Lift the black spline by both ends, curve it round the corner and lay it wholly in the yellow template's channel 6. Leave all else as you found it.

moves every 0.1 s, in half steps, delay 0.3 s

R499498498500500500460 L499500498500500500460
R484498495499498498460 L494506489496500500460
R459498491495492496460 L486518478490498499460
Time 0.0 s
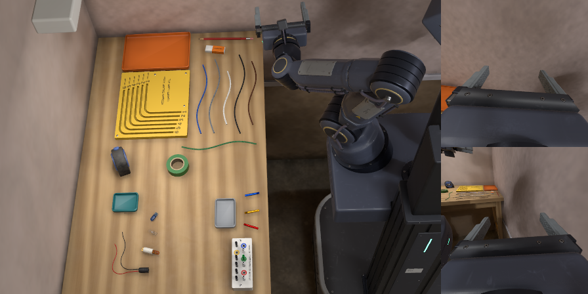C559 R632847557408512538536485592110e695771499 L517809541495507600600498505110e571763443

R431498485494486494500 L477530462482498496500
R410496480492484493500 L472542452478498496460
R400498479491482491500 L467548447475496495460
R399498477493482490500 L467550447473496496460
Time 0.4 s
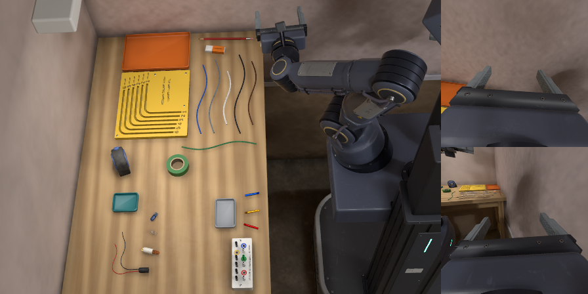C559 R626847556407514534532487594110e694771500 L515812538494512599600497506093e572763443

R397500478493480490500 L466554446473496496473
R396500476493480490500 L465556444473496496500
R396502479493480492460 L466558446473496496500
R400502479494482494460 L469558446473494496500e475486538
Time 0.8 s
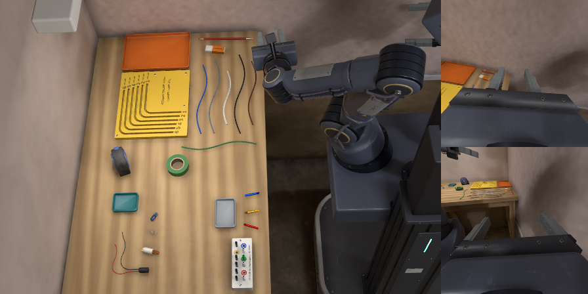C559 R605847552405522521519491598106e689770503 L508822527493530595600496509035e574762447

R400504479496482493460 L468560445473494496500
R400504479496482493500 L468562445473494496500
R397506478496480493500 L467564443471494497500
R400506479496480493500 L468564445472494499500
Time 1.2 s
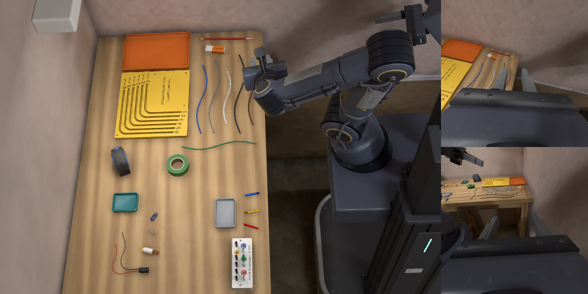C559 R583847547404528506504495600070e681771512 L501835516490548587599495514030e569759454

R403508480497480495500 L468566445474494498500
R400510479499482494500 L467570443473494496500
R403510480499482494500 L468572445473494496500
R403510480500480496500 L470572444474492498500
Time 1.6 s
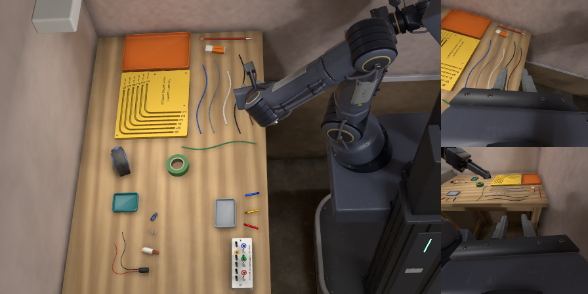C559 R559849542406533489487498599030e664775524 L494850503488566574598496519030e556757462

R417510481500484496500 L473562451477494499500
R438508486500488496500 L479548461482496501500
R464504492499492498500 L488530474489496501500
L498512488494498501500
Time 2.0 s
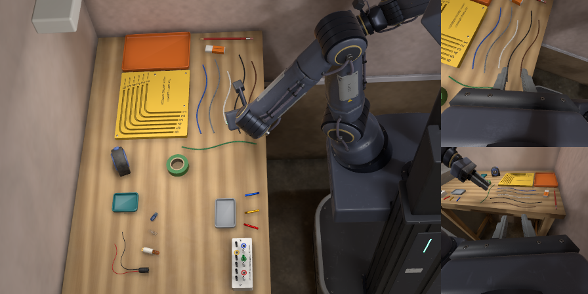C559 R540852539410537477475499597030e651779528 L488864492487578561597498524030e545757466

hold
R504498498
hold
hold
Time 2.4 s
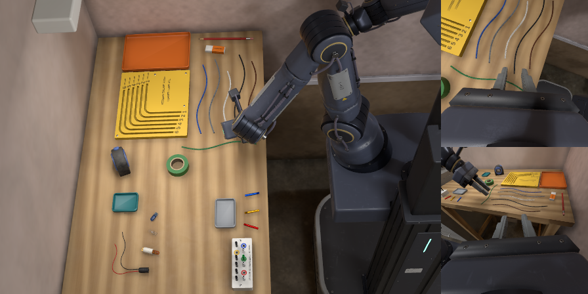C559 R533853537412538472470501595030e642782530 L485870488485582555597500525030e538758469

hold
R503496496 L502496499
hold
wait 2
R504498498 L500508504500498500486
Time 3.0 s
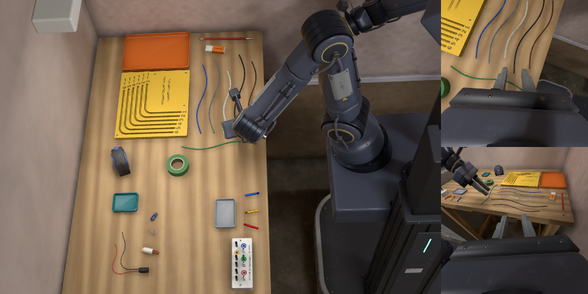C559 R533853537412538472470500596030e642782530 L485869488485582555597500526030e538758468

L499516512500496500500
L500524513500494500500
L499526510
L499530507501496502500
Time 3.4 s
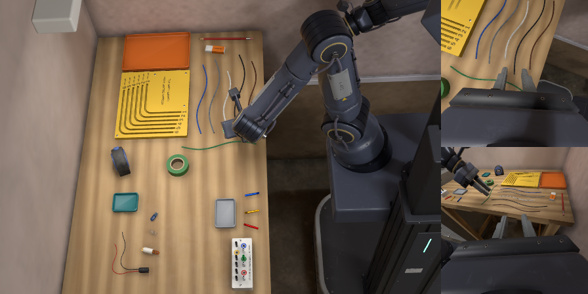C559 R534852537412538472470500596030e642782530 L485871490485582555596500527025e536758469

L500530504
L503522501
L502514499
hold
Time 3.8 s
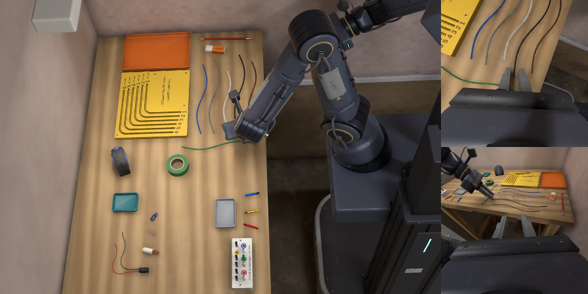C559 R534852537412538472470500596030e642782530 L484878492483582555596500530016e529760472

hold
hold
L501500497500500500484
hold
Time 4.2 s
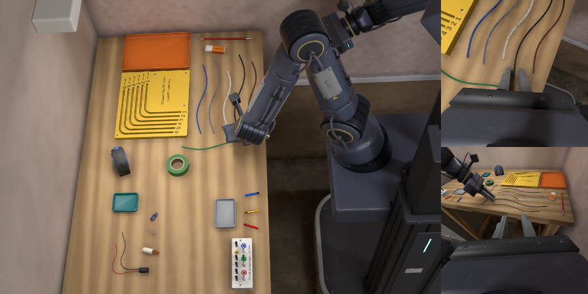C559 R534852537412538472470500596030e642782530 L484880492483582555595500530016e527761473

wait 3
L500500500500500500500
hold
hold
R492500493502498499506 L502486478500502500500
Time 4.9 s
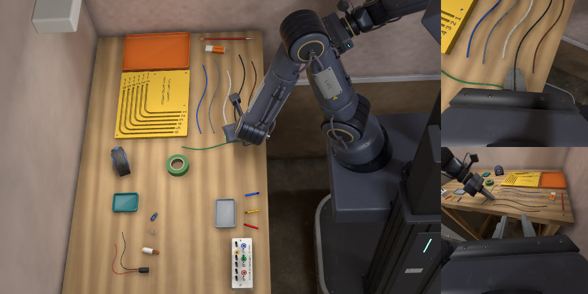C559 R534852537412538472470500596030e642782530 L485880492483582555595500530002e526761473

R483502484504494498500 L503470455500504500500
R473502476503490496500 L502456433500506500500
R465504473503488496500 L500446420500510500500
R459508470503488496500 L496442413499514498500
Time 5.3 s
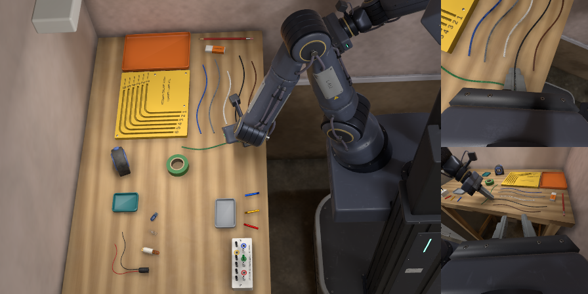C559 R532853536412538472469500595030e642782529 L485878489483582555596500529002e527761472

R457508466503486496500 L490448414497516499500
R451510463504484495500 L483458414497520499500
R443514458504482495500 L473466412497526499500
R441516457503480496500 L461482423499532498500
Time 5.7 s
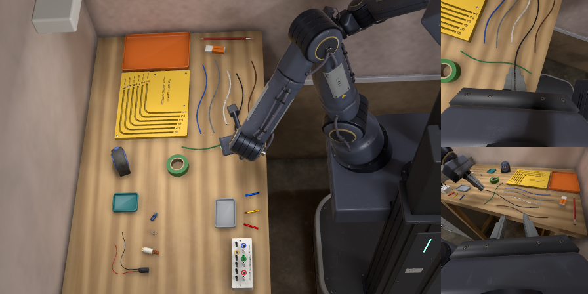C559 R523854530417542464460499591036e631784528 L484866470489582555598500520002e531760471

R443518458503480496500 L454492436500536500500
R448518462501482497500 L448500451498536501500e412554497
R453516464501484497500 L446500463498534501500
R457516466500484500500 L446500475498534501500
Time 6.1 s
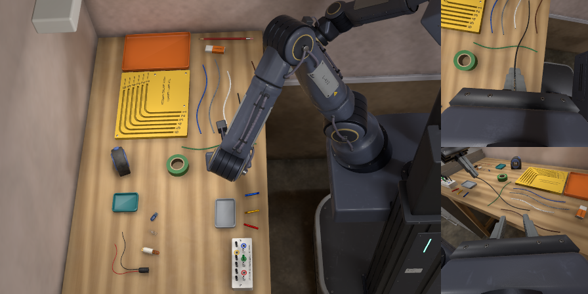C559 R512857522423545454448499586036e621788526 L477861456500583555600500501002e518765474

R459516470500486500500 L444500485498534501500
R462518471500486500500 L442500493499536503500
R462516471500486500500 L439500497501536502500
R465516473500488500500 L440500503500534500500
